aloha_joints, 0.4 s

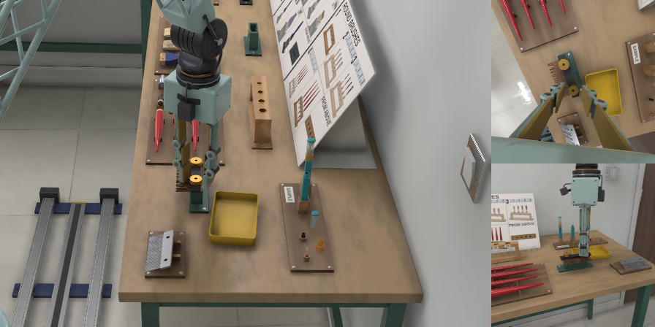R joints 41 36 116 0 29 167, 547 -445 86, 0 0 -100, -47 -88 0, 44. Torso joints 109. Base. Camera -917 -413 1136, 82 -8 -57, -6 -100 5
[0.713, 0.628, 2.016, 0.006, 0.498, 2.910, 0.25, 0.109, 0.000, 0.000, 0.000]

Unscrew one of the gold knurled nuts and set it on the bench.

[0.713, 0.628, 2.016, 0.006, 0.498, 2.910, 0.08, 0.109, 0.000, 0.000, 0.000]
